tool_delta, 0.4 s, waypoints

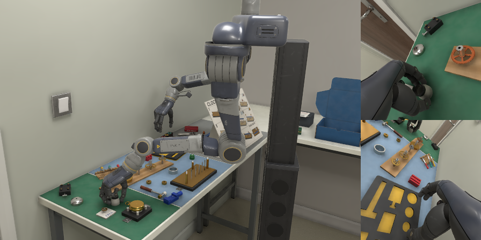R -70 548 1624, 1 100 0, -62 0 -78, 73, tips 15 3 125, 24 90 126, 7 91 126, -10 40 66, -22 39 59. L -230 648 1086, 0 100 0, 98 0 20, 28, tips 15 -24 125, 24 -67 125, 6 -67 126, -10 -40 66, -21 -39 60. Base. Camera 666, 0 30 95, 100 -2 0

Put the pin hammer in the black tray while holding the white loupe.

R500500500500500500501t500500500i500500500m500500500r500500499l500500500 L500500500500500500483t501486497i499505499m500506498r500500497l500500497 B500500500
